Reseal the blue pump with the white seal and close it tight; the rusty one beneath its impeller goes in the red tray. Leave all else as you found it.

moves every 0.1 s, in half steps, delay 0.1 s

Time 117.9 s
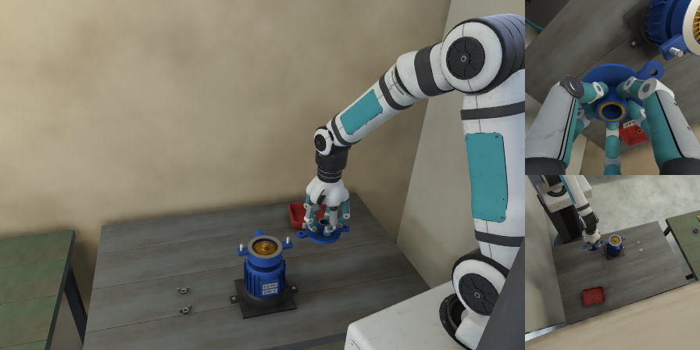C531 R540667462500600500477500597030t500477647i521493647m513518646r486519647l478493647e583539396

R380474468
R379490470
R395498473499498502500
R419498478
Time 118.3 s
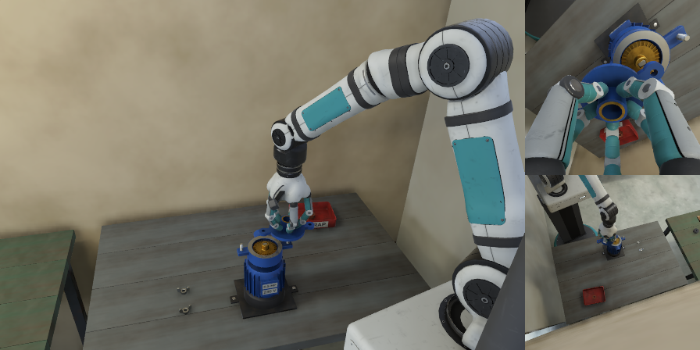C531 R513663455501600500476500597030t500477647i521493647m513518646r486519647l478493647e572542395

R446498484
R469496491
R487496496
R498494499m485484488l523505487
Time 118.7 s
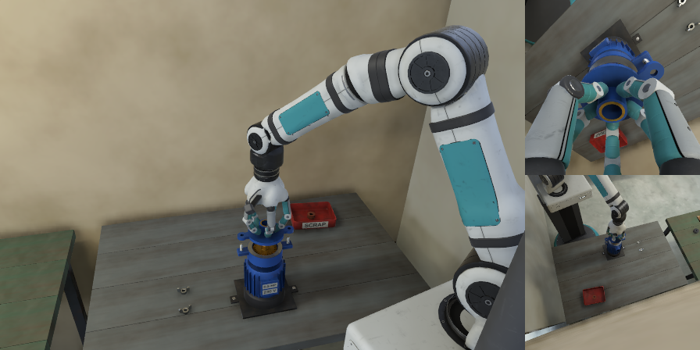C531 R504663453500600500476500597030t500477647i521493647m513518646r486519647l478493647e568544396

hold
hold
R504504499
R504512499
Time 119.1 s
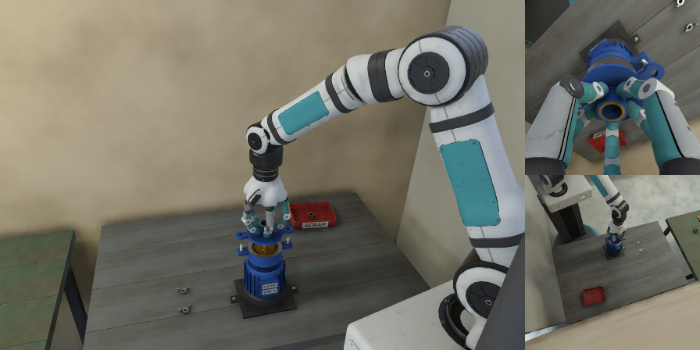C531 R504663453500600500476500597030t500477647i521494647m513518646r486519647l478493647e568544396

R504518499500502500500
R504520499
R504518499
R504516499
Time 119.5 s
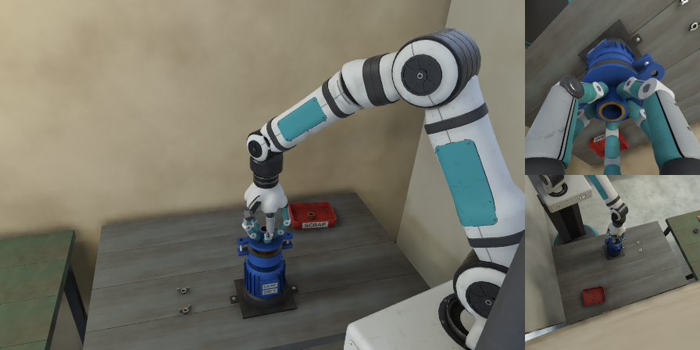C531 R504668453500600500477500597030t500477647i521494647m513518646r486519647l478493647e566545398

R502514499i477506486l523506486
R502516501
R502514499
R504510499
